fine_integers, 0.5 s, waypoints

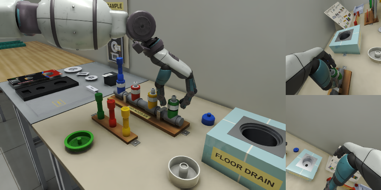R 694 -1 355, 0 0 -100, 100 0 0, 119, tips 21 -14 152, 30 130 154, 6 130 155. L 730 373 99, -2 1 -100, -75 66 2, 43, tips 21 -26 153, 33 -89 155, 9 -90 155. Base. Camera 311 22 379, 57 69 -43, 77 -64 0
69388,-53,35524,-22212,-22188,3,11900,2128,-1356,15191,2995,12956,15361,573,13024,15452,72958,37252,9876,12910,-28486,-299,4250,2119,-2639,15324,3336,-8895,15488,853,-8963,15458,0,0,0

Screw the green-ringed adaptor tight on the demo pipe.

69395,-30,35547,-22225,-22192,-6,11900,2125,-1353,15192,2996,12954,15362,572,13023,15453,72879,37294,9844,22053,-22384,-204,4281,2177,-2567,15308,3333,-8889,15490,852,-8967,15454,-3,-4,4
